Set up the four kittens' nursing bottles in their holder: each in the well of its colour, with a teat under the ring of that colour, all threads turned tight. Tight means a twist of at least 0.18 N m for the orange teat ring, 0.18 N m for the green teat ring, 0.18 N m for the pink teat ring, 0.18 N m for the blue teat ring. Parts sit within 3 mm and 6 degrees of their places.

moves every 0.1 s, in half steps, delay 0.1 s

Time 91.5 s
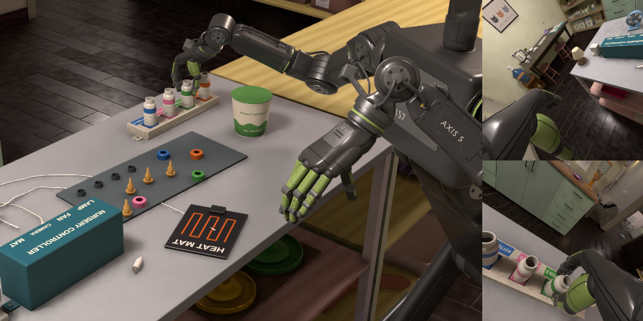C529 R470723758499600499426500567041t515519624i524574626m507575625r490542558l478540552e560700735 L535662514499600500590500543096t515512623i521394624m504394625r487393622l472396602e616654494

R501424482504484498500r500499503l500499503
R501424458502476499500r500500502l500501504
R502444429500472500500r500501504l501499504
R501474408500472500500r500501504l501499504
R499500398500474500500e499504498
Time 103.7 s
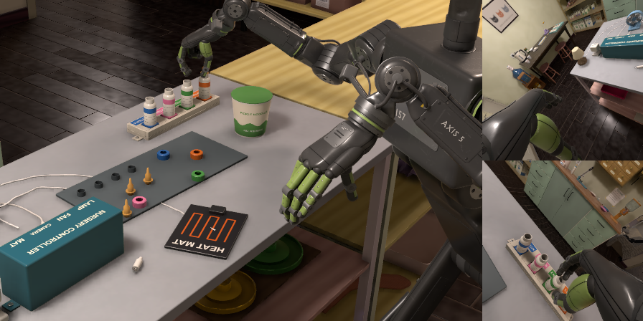C529 R474712743500600500404500528027t515525624i524568625m506568626r490540565l479540559e565696739 L535662514499600500590500543096t515512623i521394624m504394625r487393622l472396602e616654494

R479514402498488501500l500499501
R481514401500488500500
R481512401500488500500
R479512404498488501500
R479512404498488501500
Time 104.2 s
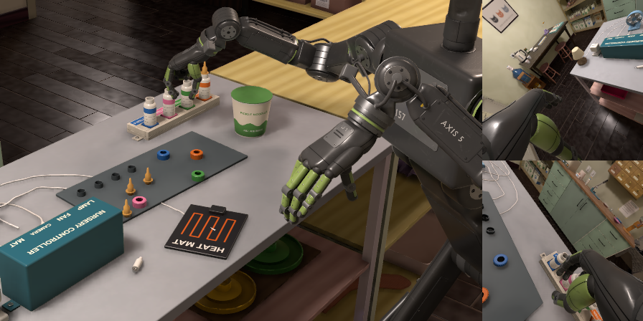C529 R468716719501600501402501518027t515525624i524568625m506568626r490540566l479539560e558693738 L535662514499600500590500543096t515512623i521394624m504394625r487393622l472396602e616654494

R479512402498488501500
R481512401500488500500
R479512404501488502500
R479512404499488503500
R479514404498488501500
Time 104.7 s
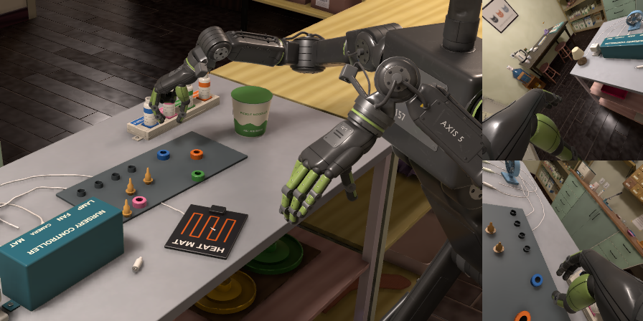C529 R461720690500600501400500505027t515525624i524568625m506568626r490540566l479539560e545689734 L535662513499600500590500543096t515512623i521394624m504394625r487393622l472396602e616654494

R479514402498488501500
R479514402498488501500
R480514406500486500500
R483516418500486500500
R486516434498488501500
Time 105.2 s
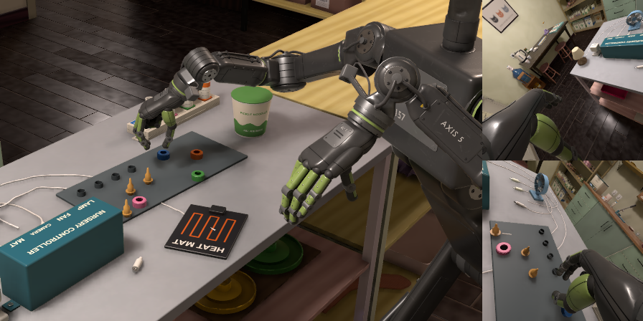C529 R456725666501600500400501494027t515525624i524568625m506568626r490540566l479539560e532698717 L535662513499600500590500543096t515512623i521394624m504394625r487393622l472396602e616654494

R492516458498492501500
R497512477501496502500
R500506491501498502500
hold
hold
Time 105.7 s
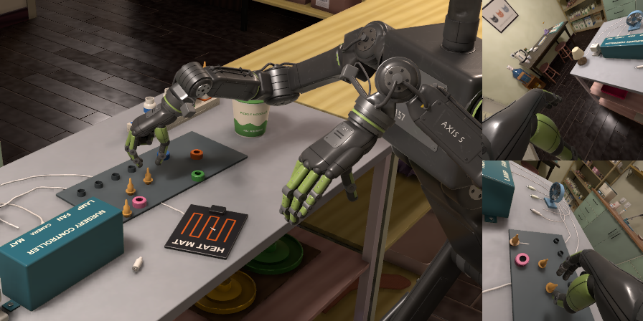C529 R454728658500600500401500489027t515525624i524568625m506568626r490540566l479539560e530701712 L535662513499600500590500543096t515512623i521394624m504394625r487393622l472396602e616654494

hold
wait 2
R502498504
hold
R502498504
hold
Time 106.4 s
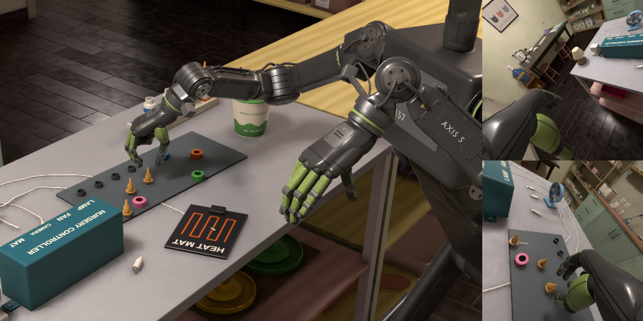C529 R454728658500600500401500489027t515525624i524568625m506568626r490540566l479539560e531701713 L535662513499600500590500543096t515512623i521394624m504394625r487393622l472396602e616654494

hold
R502510499t500502500i499500500m500499499
R502524499t500506499i499498500m500497499r500500499l500501499
R502536499t500502500i499499500m500498500r499500500l500501500
R502540499t500505499i500497500m500497500r500500499l500500499
R502532499t500498500i500499500m500501500r500500501l500500501
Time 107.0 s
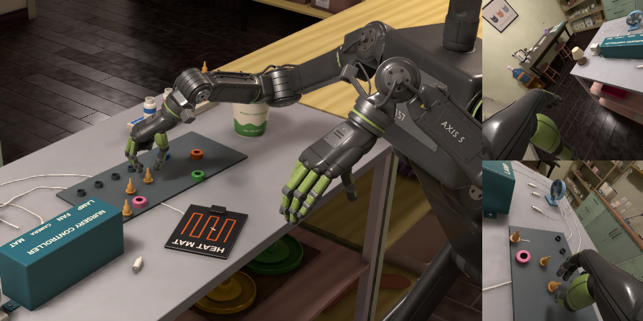C529 R454734658500600500401500489022t515529624i523567625m506566625r490540565l478539559e533703712 L535662513499600501590500543096t515512623i521394624m504394625r487393622l472396602e616654494

R503520501
R502508499t500497501i500501500
hold
hold
hold
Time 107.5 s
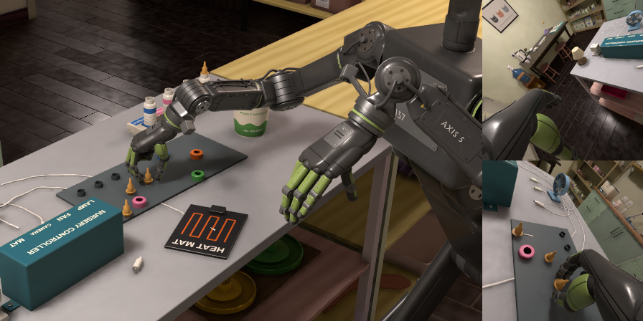C529 R454739658500600500401500489024t515527625i523566625m506567625r490540566l478539560e533704712 L535662513499600500590500543096t515512623i521394624m504394625r487393622l472396602e616654494

R503496501500504500500t500506500i500496500m500496500
R503496501500506500500
Rt500506500i500496500m500496500
Rt500505500i500496500m500496500
Rt500505500i500496500m500496500
Rt500505500i500496500m500496500
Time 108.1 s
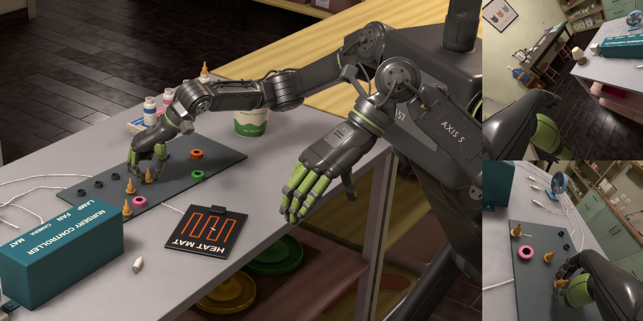C529 R454738658500600500400500492012t515534625i523561625m506562625r490540566l478539560e533704712 L535662513499600501590500543096t515512623i521394624m504394625r487393622l472396602e616654494

Rt500501500i500495500m500501500
Ri500495500
Ri500495500
Rt500505498i500499499m500498499
Rt501510497i499498499m500496499r500500498l501500498
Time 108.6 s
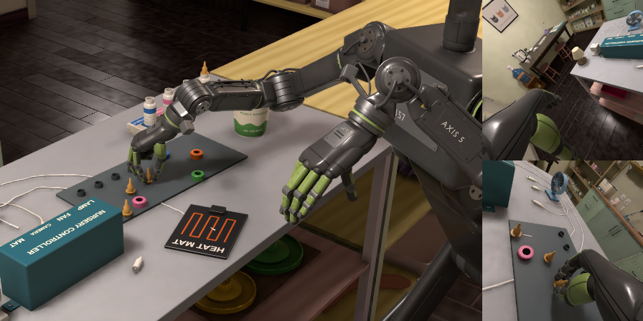C529 R454738658500600500400500492009t515535625i524556626m506562625r490540566l478539560e533704712 L535662513499600501590500543096t515512623i521394624m504394625r487393622l472396602e616654494

R501496502r500500497
R504482509500498500500i499497499m500496499l501500497
R505466522500496500500i499495498m500495498r500500497
R509456546500500500500r500500497l501500497
R514454572500506500500m500497499r500500497
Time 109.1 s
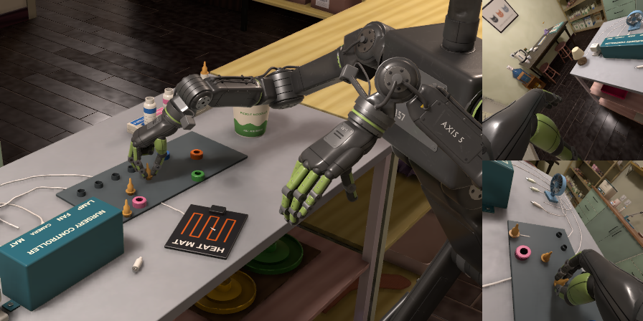C529 R454734661500600500400500490005t515537624i524557625m506560625r490540563l479539557e534701716 L535662513499600501590500543096t515512623i521394624m504394625r487393622l472396602e616654494

R519460592498510501500m500498499r500500497l500500498
R519466603498510501500t501508498r500500497l500500498
R520468605499510498500
R520468605499512498500r500501498l500501498
R519468603500512500500
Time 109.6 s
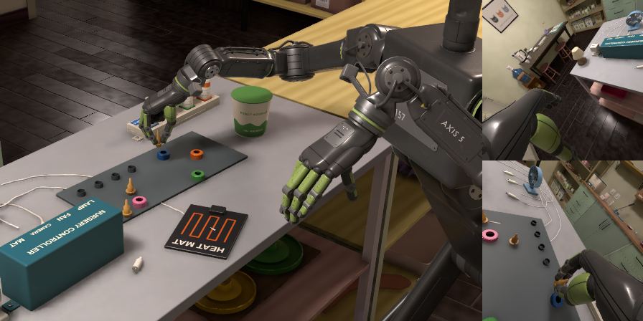C529 R459723690500600499400500501005t515538624i524557625m506560625r490540558l479540553e545687735 L535662514499600500590500543096t515512623i521394624m504394625r487393622l472396602e616654494

R518466601502510499500e548480535
R519466603502510499500i499495498m500497499r499501499l500501499e545508517
R520468605500510500500t501508497e544520511
R520468605500510500500t501510497i499494498m500496499r500501499l500501499
R520470605502510499500r500501499
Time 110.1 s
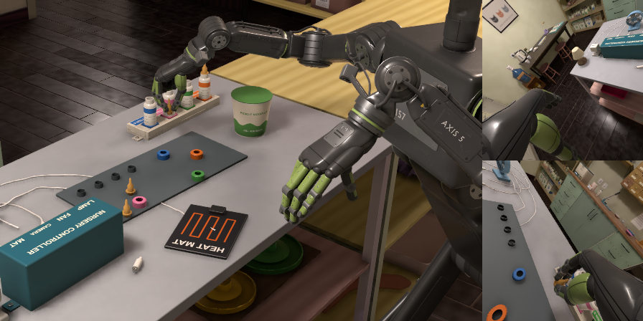C529 R463716716500600499400500509005t515538624i524557625m506560625r490541557l478541552e557688740 L535662513499600501590500543096t515512623i521394624m504394625r487393622l472396602e616654494

R520468605502512499500m500496498
R520468605502512499500i498493498m500495498r500501499
R519470603500510500500t502510497r500501499
R520476600500510500500
R518492590503510501500
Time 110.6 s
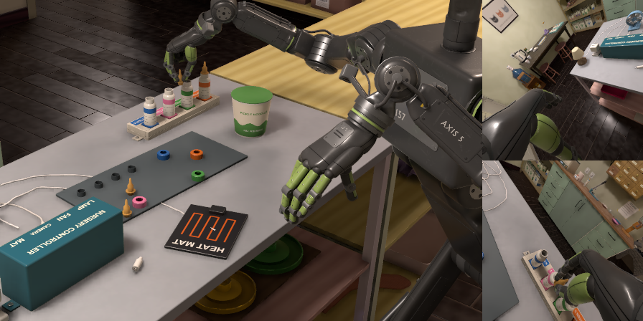C529 R469708748500600499402500520004t515538624i523556625m506559625r490543556l478542551e561690741 L535662514499600500590500543096t515512623i521394624m504394625r487393622l472396602e616654494

R514508572503510501500
R510520542502510499500
R505524515t501509497i499494498m500497499e509504500
R503516503t501508498i500495498m500498499
Rt501507498
